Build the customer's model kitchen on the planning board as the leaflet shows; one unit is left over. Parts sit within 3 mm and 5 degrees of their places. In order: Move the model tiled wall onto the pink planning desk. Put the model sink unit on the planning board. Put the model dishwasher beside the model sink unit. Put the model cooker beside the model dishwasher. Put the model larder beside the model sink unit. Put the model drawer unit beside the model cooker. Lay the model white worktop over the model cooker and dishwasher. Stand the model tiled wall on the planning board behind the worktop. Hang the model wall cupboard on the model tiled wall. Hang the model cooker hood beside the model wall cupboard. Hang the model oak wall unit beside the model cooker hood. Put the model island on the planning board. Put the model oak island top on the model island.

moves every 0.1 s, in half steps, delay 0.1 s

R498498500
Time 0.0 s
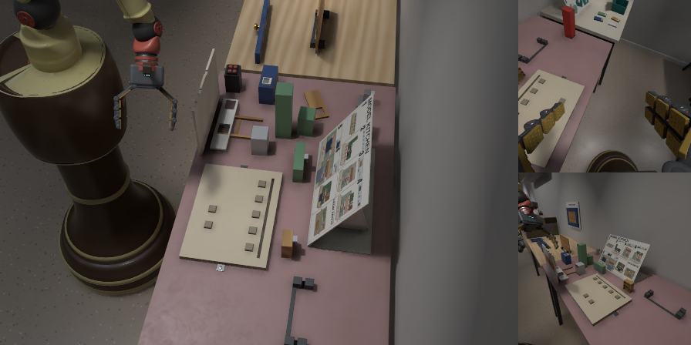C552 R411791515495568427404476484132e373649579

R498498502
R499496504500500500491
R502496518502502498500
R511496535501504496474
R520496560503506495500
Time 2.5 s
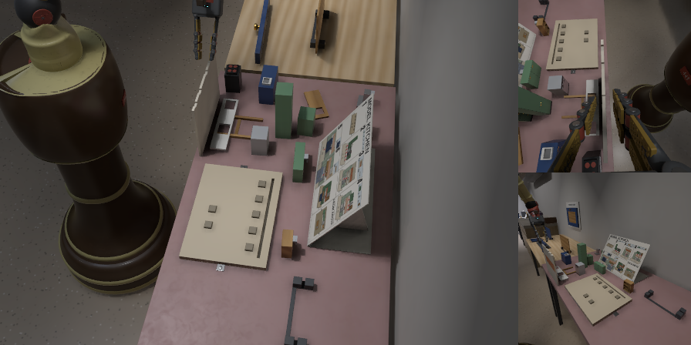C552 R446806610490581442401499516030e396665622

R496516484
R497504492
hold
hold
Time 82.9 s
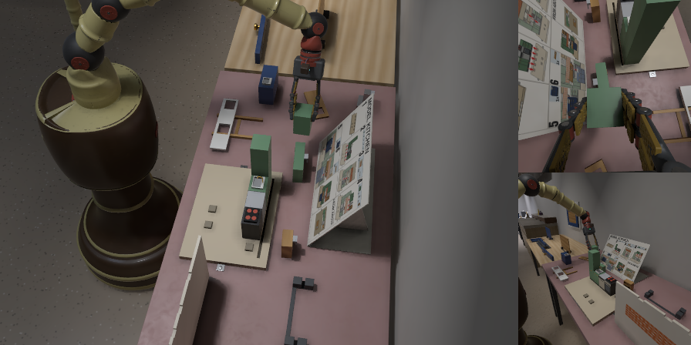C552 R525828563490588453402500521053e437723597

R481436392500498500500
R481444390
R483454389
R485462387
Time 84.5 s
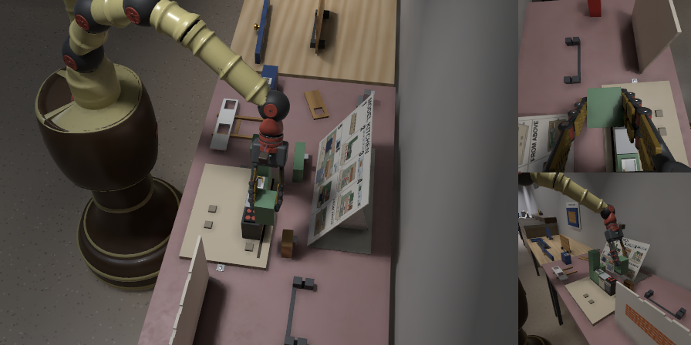C552 R494821471491588453402500518053e419715555

R443564453498498500500
R453576478
R468578502
R482574515500500500500
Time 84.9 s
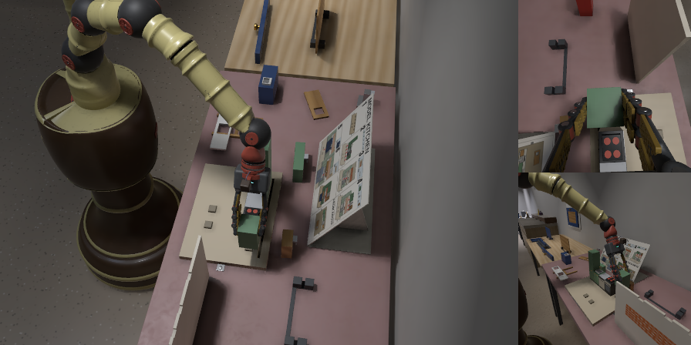C552 R483835461491588453401499517053e416718548

R495562519
R498552516
R500530512
R497514506
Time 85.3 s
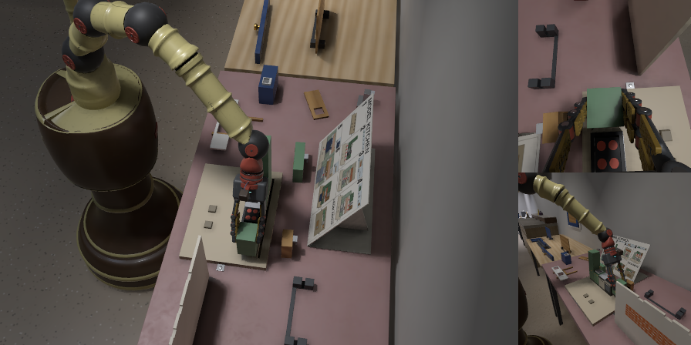C552 R482849464491588453401499517053e419724547

hold
hold
hold
hold
hold
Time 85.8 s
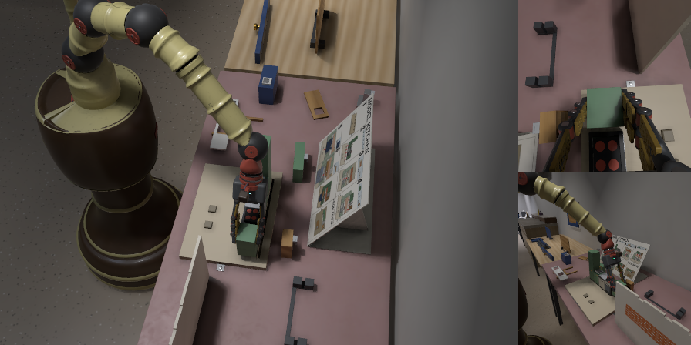C552 R482850465491588453401499517053e419725546

hold
R499496506
R499496508
hold
R498494502
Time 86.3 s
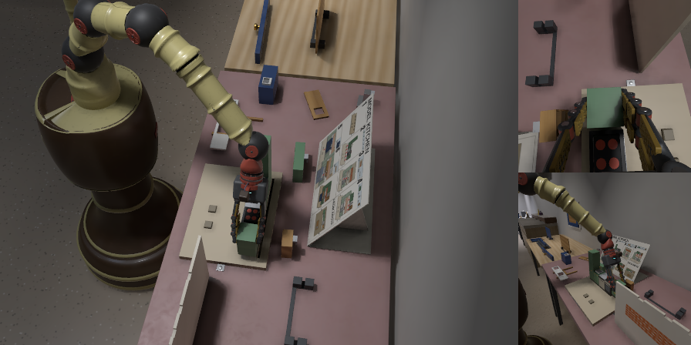C552 R482850465491588453401499517053e420725547

hold
hold
R497498505
R497500508
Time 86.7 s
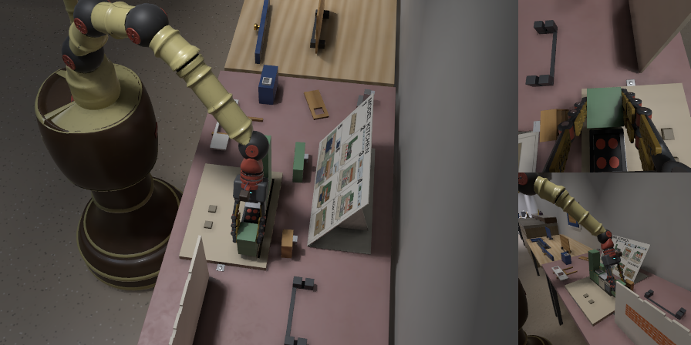C552 R482850465491588453401499517053e420725547

R497502510
R499504508
R499506504
R498508500
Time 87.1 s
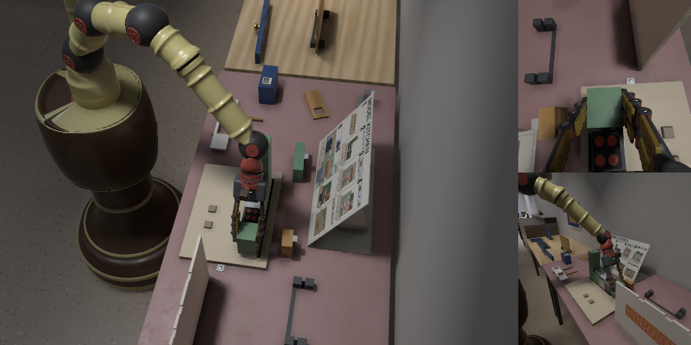C552 R482851467491588453401499517053e420725547

R498508500
R498508502
R498508502
R498506502
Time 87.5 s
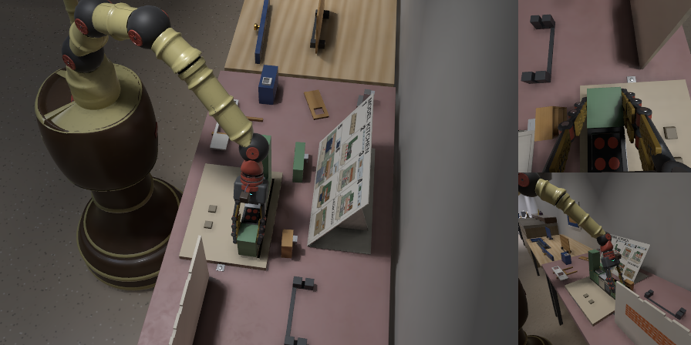C552 R482853467491588453401499517053e421727547

hold
hold
R496500503500498500515
R496496503
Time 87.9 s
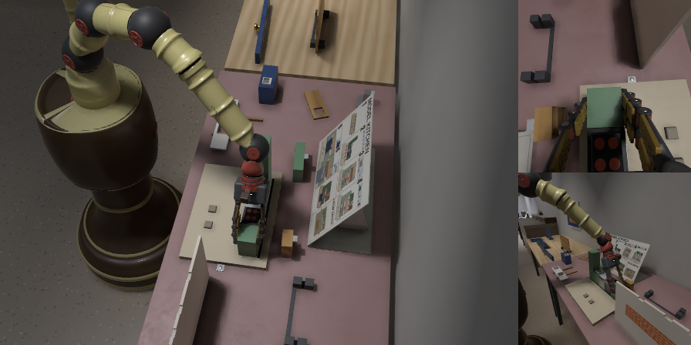C552 R482854467491588453401499517053e421727546

hold
hold
hold
hold
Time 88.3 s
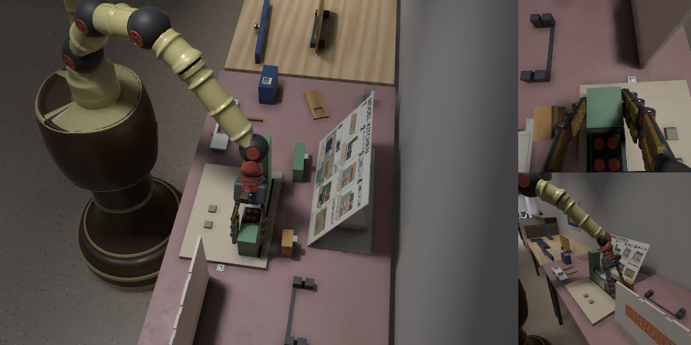C552 R482854467491588453401499516064e421727547

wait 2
R498492502
R499486506
R500470516
R502454526
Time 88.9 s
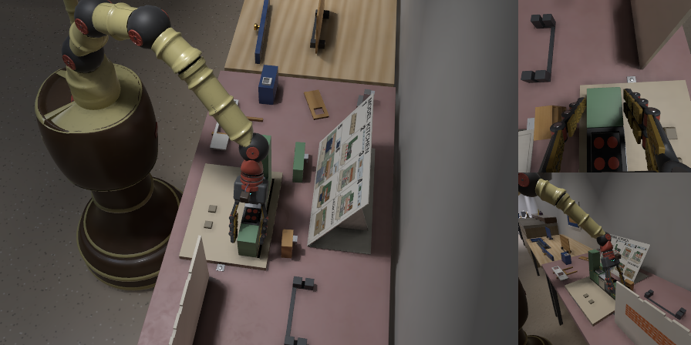C552 R482853467491588453401499516068e421726547

R502442532
R499440538502502500500
R489442552504502499500
R477448566508500499503
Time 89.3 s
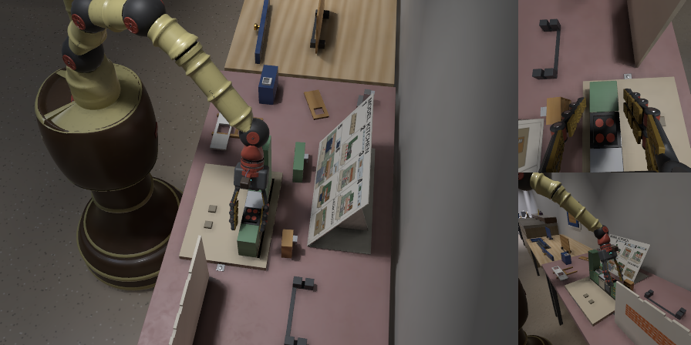C552 R482843473492588453401499517068e418719552

R459464582512500498500
R446478594512500498505
R441492597512500500500
R445500598514500500503
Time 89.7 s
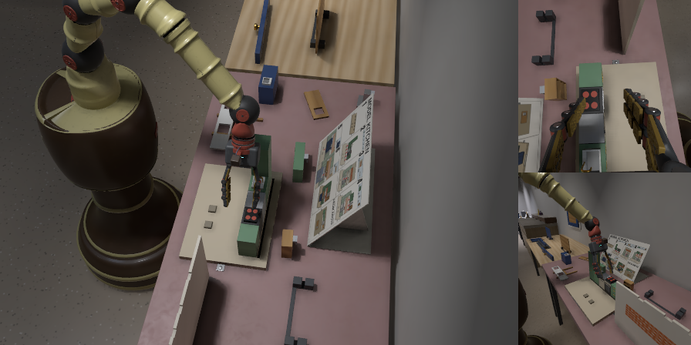C552 R476835489493591459401500516071e409708561

R449504600514500500500
R452506604514500498500
R456508609514500498500
R463508612514500500504
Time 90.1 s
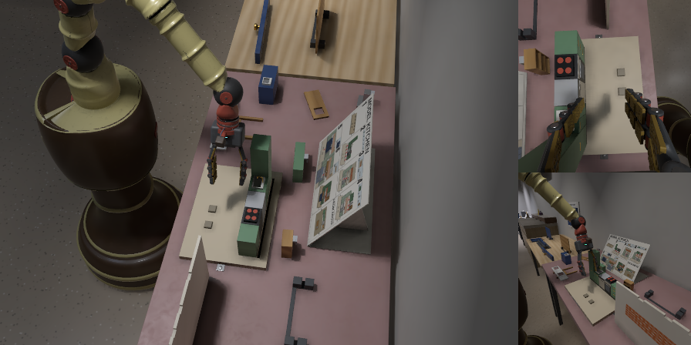C552 R465836510494594466401500516074e400700570

R474510617514500500500
R482510620516500500500
R487508625516500500500
R491510628516500498500
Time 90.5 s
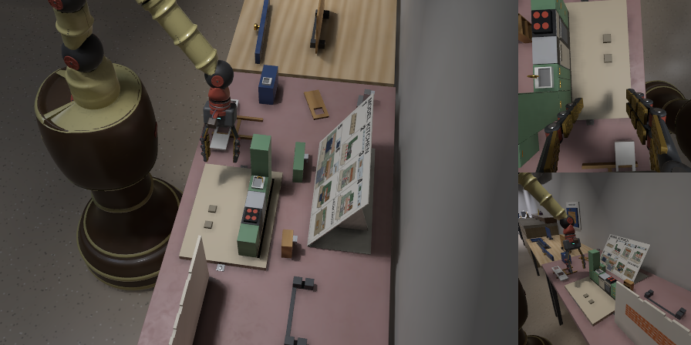C552 R460839534496597475401500516078e395696579

R493512628516500498500
R495514626516500498500
R497516626516500498500
R493522626518500500500
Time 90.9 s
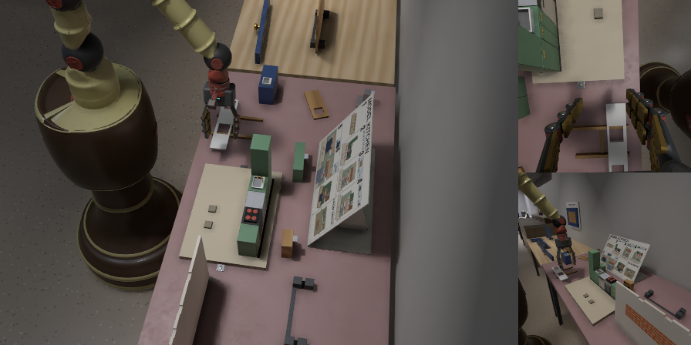C552 R459841560497599484401500516078e393694587

R492526620518500500500
R493532608516500498500
R492540590514500498500
R493548570512498498500
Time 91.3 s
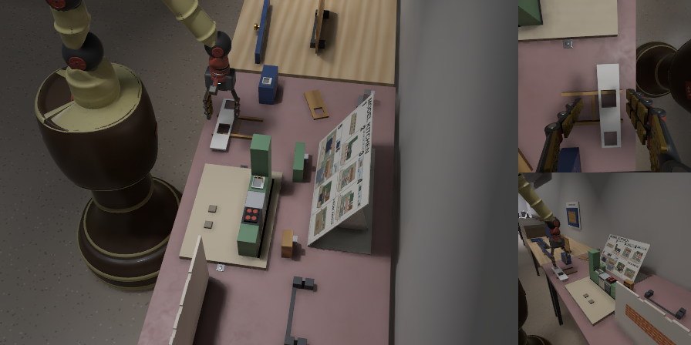C552 R458847585498600493401499516078e395695594

R496552541
R498548518506500499500
R499534504
R496516499
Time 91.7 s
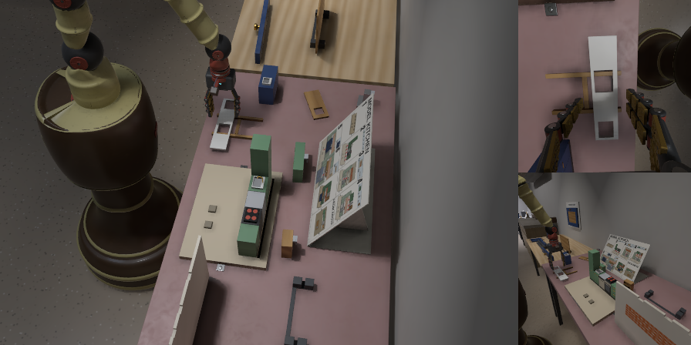C552 R458857595498600498401499516078e402700596

R496504499
hold
hold
hold
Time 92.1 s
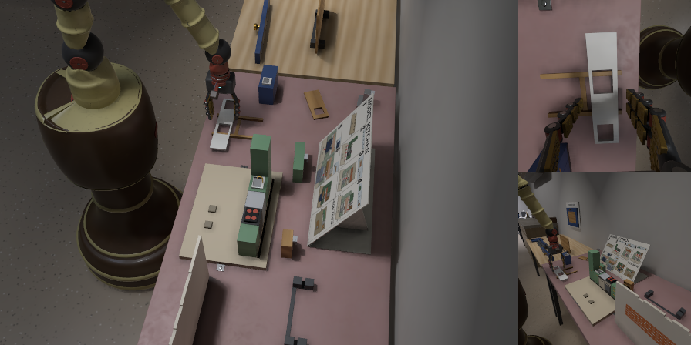C552 R457860595499600499401499516078e403701596

hold
hold
R499498496
hold
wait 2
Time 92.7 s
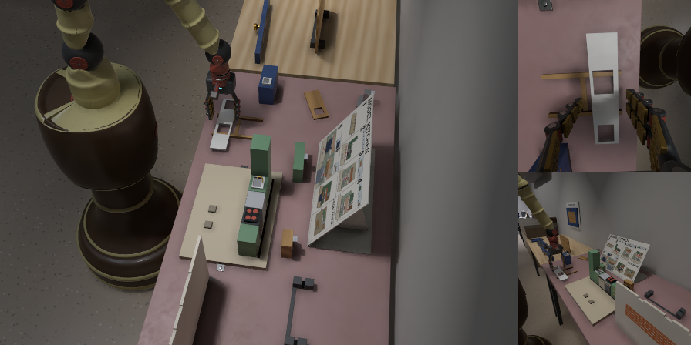C552 R458860595499600499401499516078e404701596

R498502498
R498510498
R498526498
R498538500500502500488
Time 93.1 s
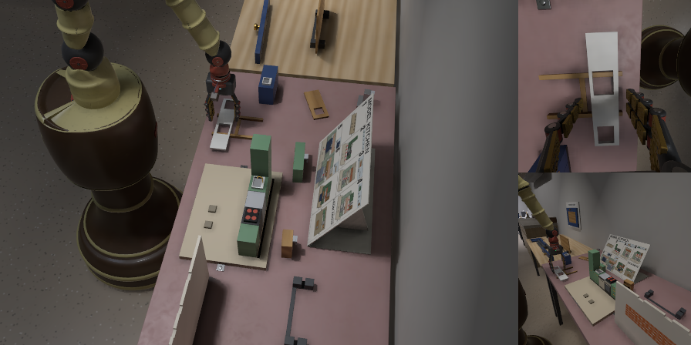C552 R457862595499600499401499516078e404702596

R496536501
R498524498502500498500
R498510498
hold
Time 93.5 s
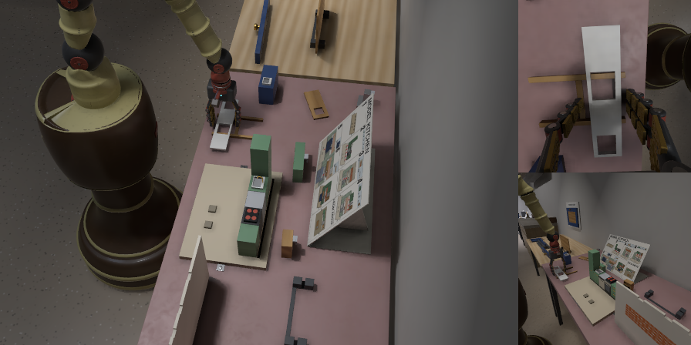C552 R457869595499600499401499516078e409706596

hold
R498496498500500500477
hold
hold
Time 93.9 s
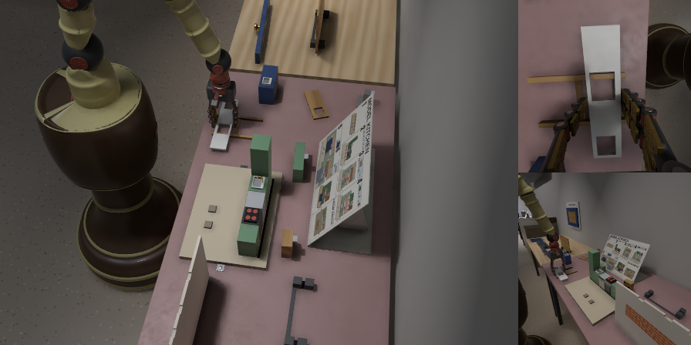C552 R457869595499600500401499516059e410707596

Re496512503
hold
hold
hold
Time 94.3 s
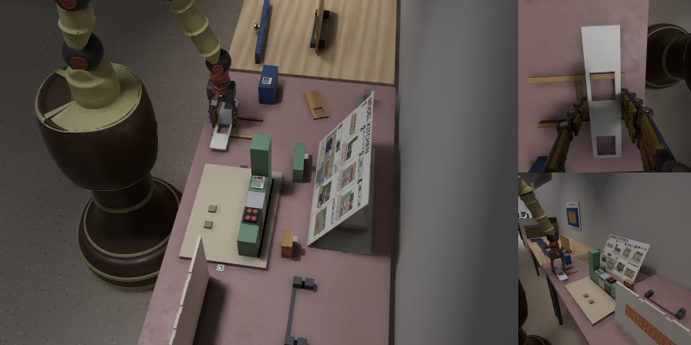C552 R457869595499600499401499516056e409707596

hold
R500494498500500500490
R500486498
R499468496
R499448490
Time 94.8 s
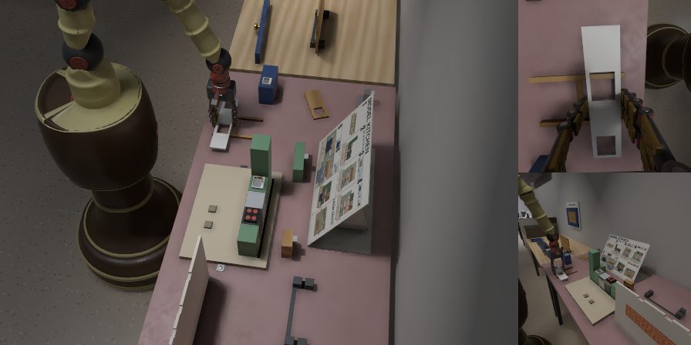C552 R457868595499600499401499516056e408706596

R500432470
R501426449
R504424429
R506426414
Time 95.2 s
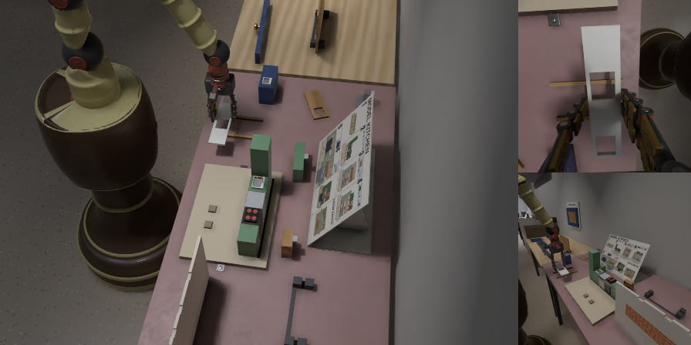C552 R458854588500600500401500516056e400699593

R509424404
R507426400
R506426398
R506428396
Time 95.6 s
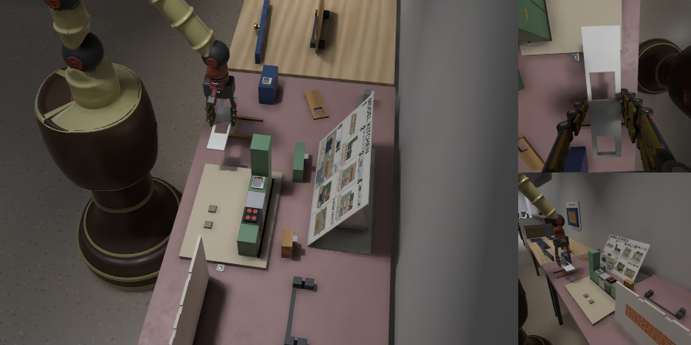C552 R459839568500600501401500516056e391694587

R508430396
R508432394
R508434394
R508436394
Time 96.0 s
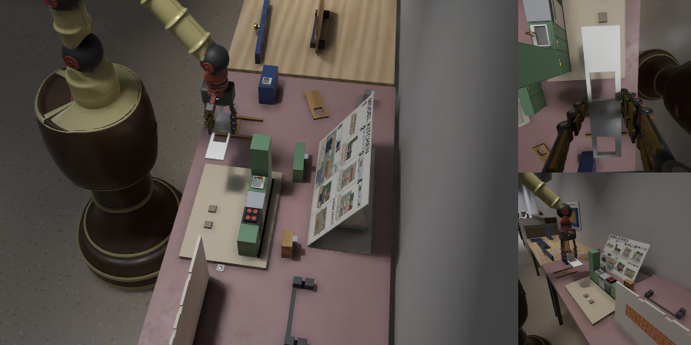C552 R461825547499600501401499516056e386691581

R507438392
R509444390
R513452387
R515462385
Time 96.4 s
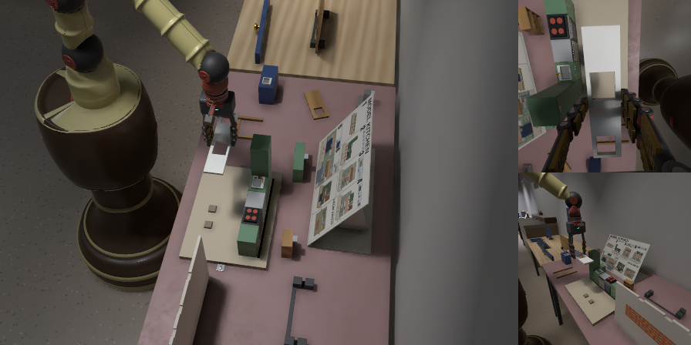C552 R463813524499600501401499516056e387691574

R518474382
R522482380
R526494379
R531504387
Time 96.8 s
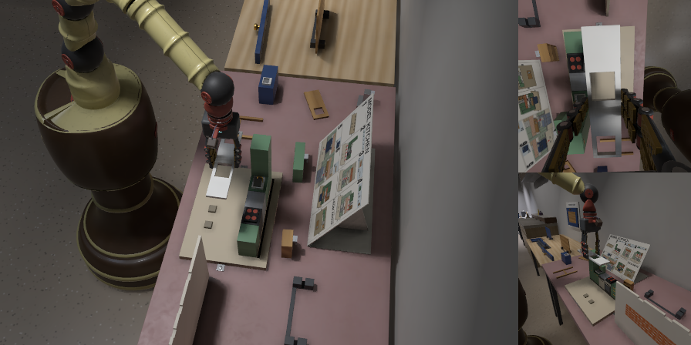C552 R467808499499600501401499516056e393695562

R542518405
R551530432
R559546476
R559558516
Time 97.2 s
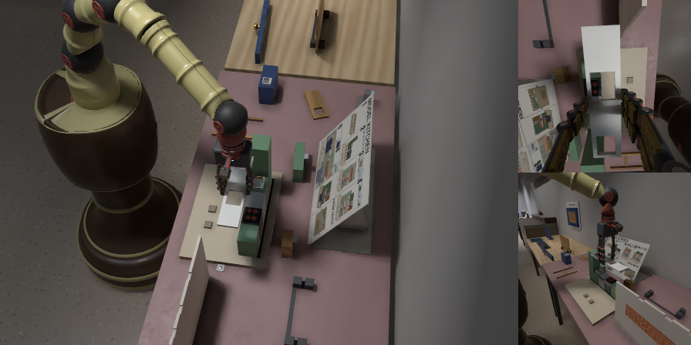C552 R477813480498600501401498516056e403706548

R547568536
R533570536
R517572524
R508566513
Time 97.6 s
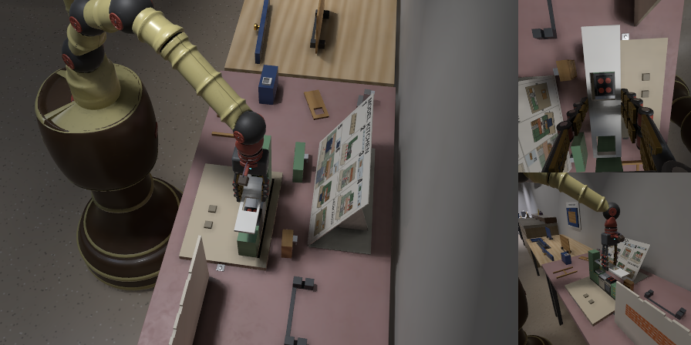C552 R486828486499600500401499516056e412714546

R501558508
R499550506
R499530504
R499514504
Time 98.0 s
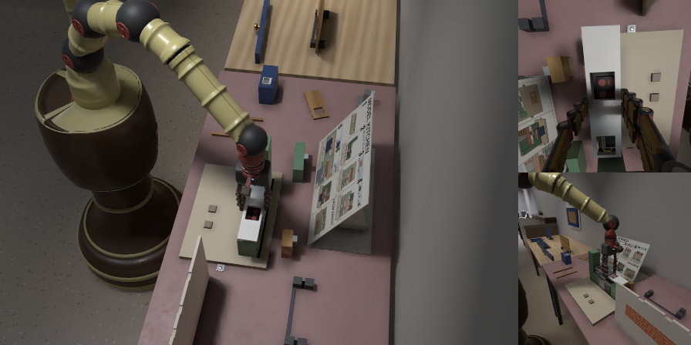C552 R487841487499600500401499516056e415719544

hold
hold
hold
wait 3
R497494505
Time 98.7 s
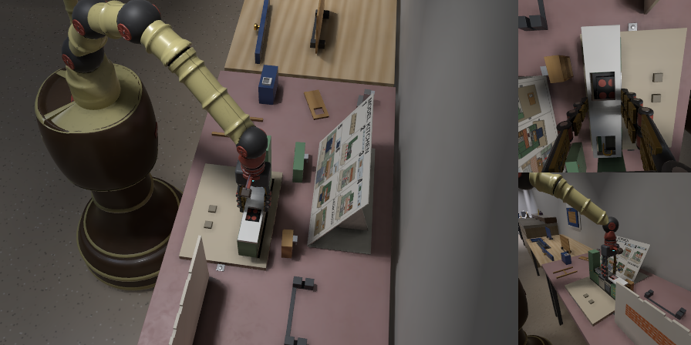C552 R487842487499600500401499516056e416720544

hold
hold
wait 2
R497496505
R493498509
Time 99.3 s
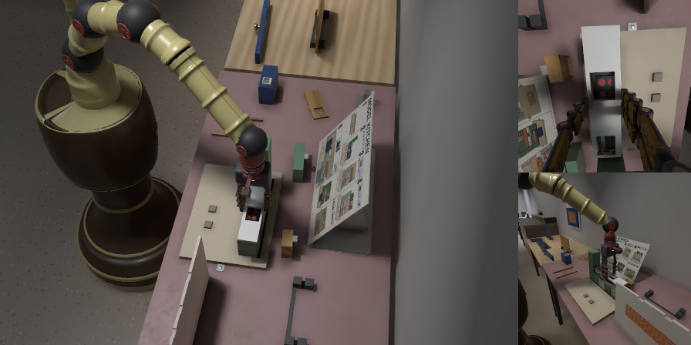C552 R487842487499600500401499516056e416720544

R491498511
R491498511
R493498509
R495504507
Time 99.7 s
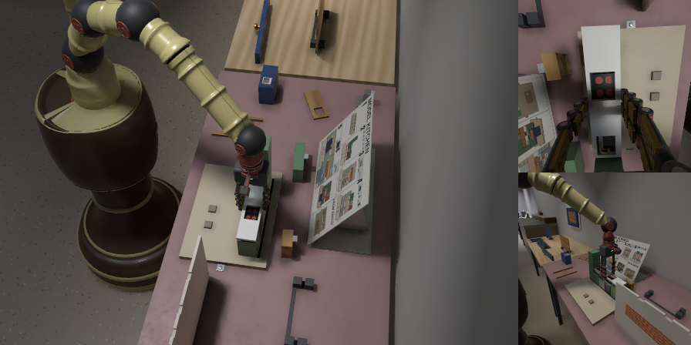C552 R486842489499600500401499516056e415719545

R497508505
R498508502
R498506500
R498506500
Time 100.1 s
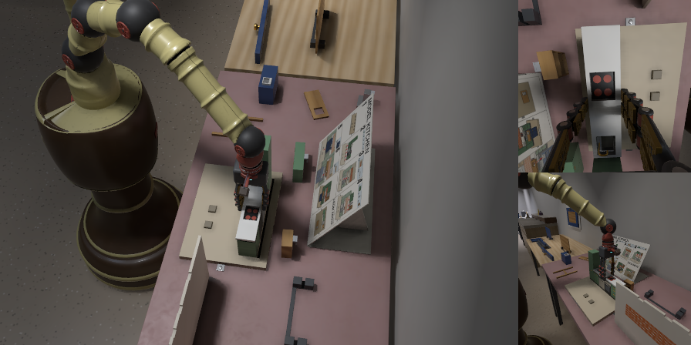C552 R485844489499600500401499516056e415719545

R498508502
R498506502
R496506503
hold
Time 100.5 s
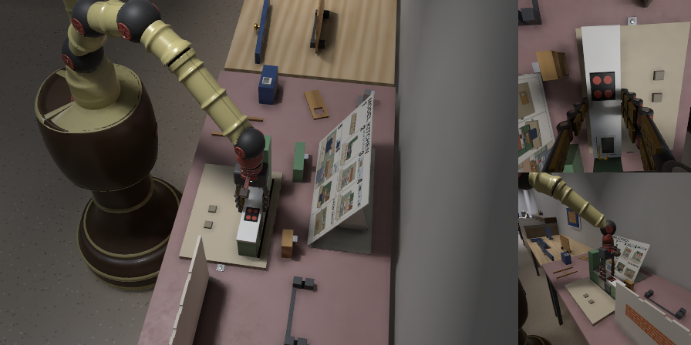C552 R486846489500600500401500516056e416720545

R498496502
hold
hold
hold
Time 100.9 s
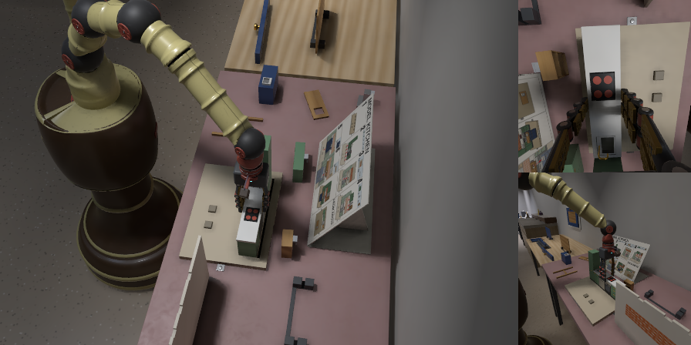C552 R486846489499600500401499516056e416720545

hold
hold
R496498503500500500515
hold
R496496503
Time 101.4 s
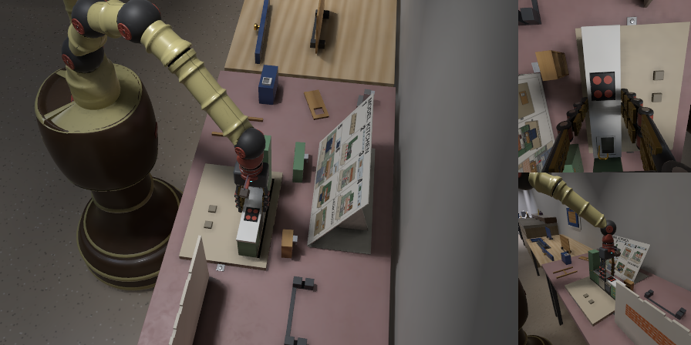C552 R485846489499600500401499516056e416720545

hold
hold
hold
hold
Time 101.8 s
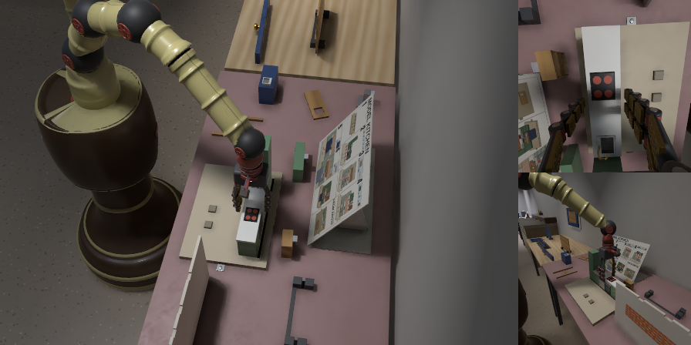C552 R485846489499600500401499516071e416720545

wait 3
R498492502
R498486502
R498466502
R496446501498500500492
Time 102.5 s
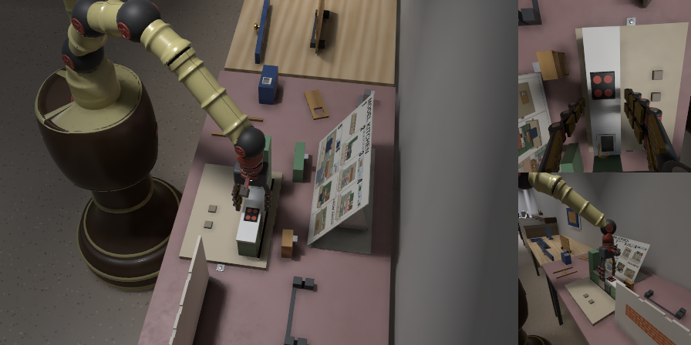C552 R485844489499600500401499516071e416720545

R493430493494500501500
R488426484490500501481
R481428464484500502500
R470434446480500505474
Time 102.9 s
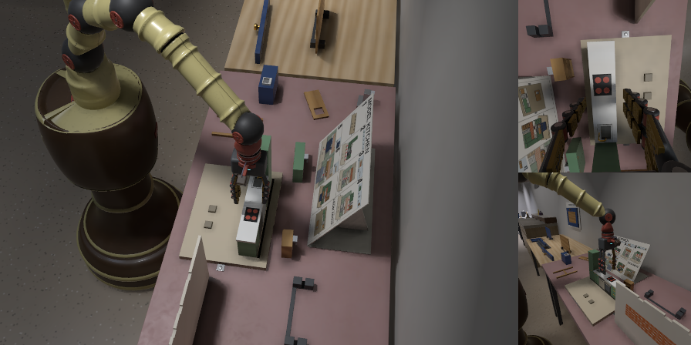C552 R484831487499600495401500516063e412714548

R460442433478500505500
R455448425478500503481
R449452422478500503500
R444456419476500503497
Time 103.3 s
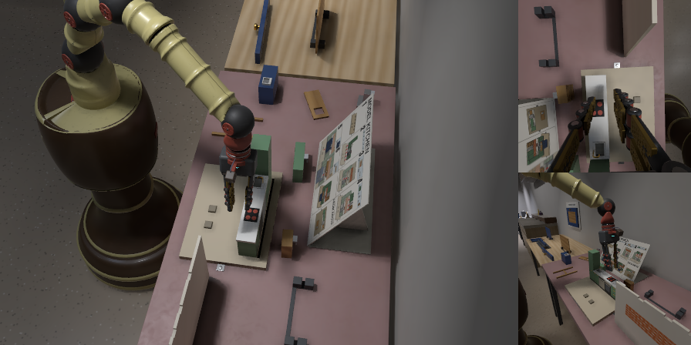C552 R476820472496598480401500516032e406709549

R438458416474502504500
R438462416475502506500
R443464425478500505500
R456472441482500502500
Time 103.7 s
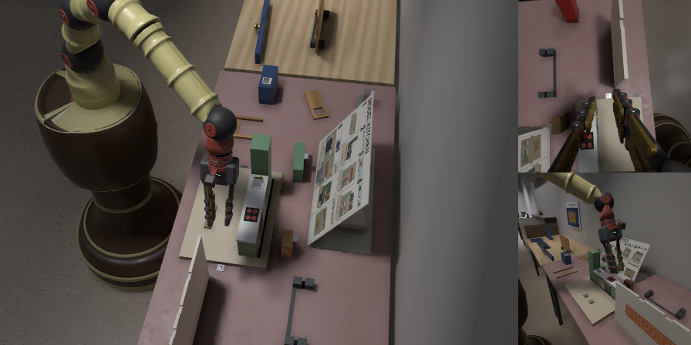C552 R464812455493593464401499517030e400706548

R473482465488500502500
R488492487
R496496499
hold
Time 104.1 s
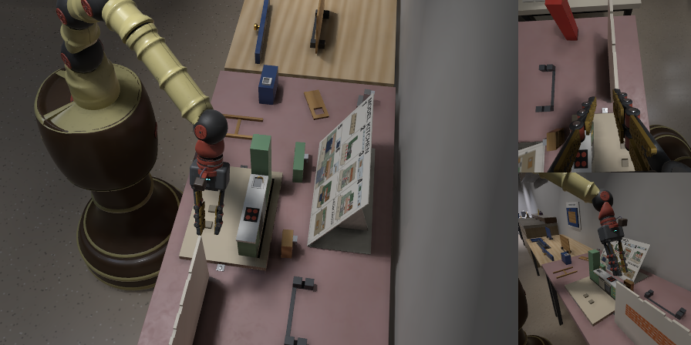C552 R459809448493591458401499516030e398705547

hold
hold
B505505500
B513515500
B522525500
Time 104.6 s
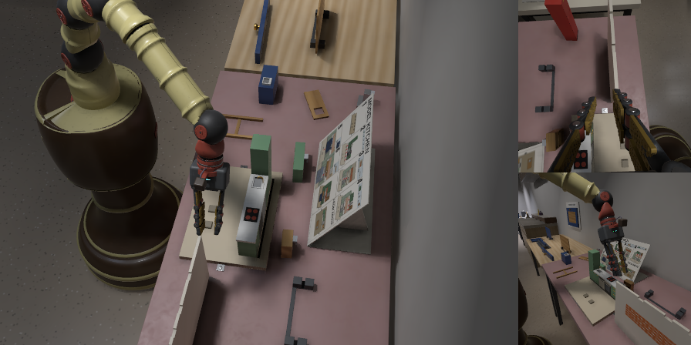C552 R459809448493591458401499516030e398705548

B529533501
B534539501
B537543501
B537543501
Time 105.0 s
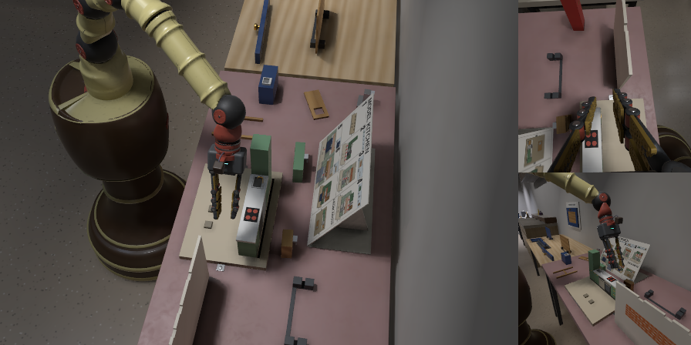C552 R471809462492590458401499516030e409705561

B535539501
B530533500
B522525500
B513515500
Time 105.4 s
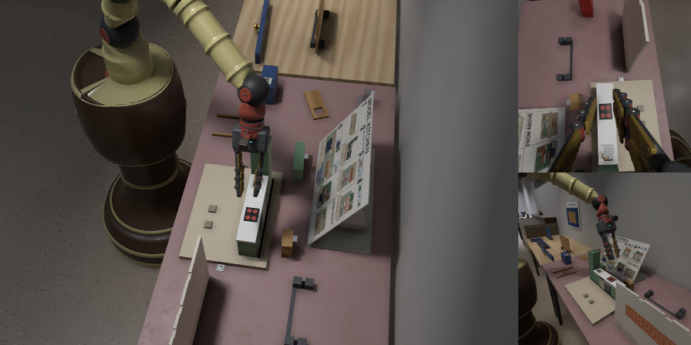C552 R485809479492590458401499516030e423705578

hold
hold
hold
hold
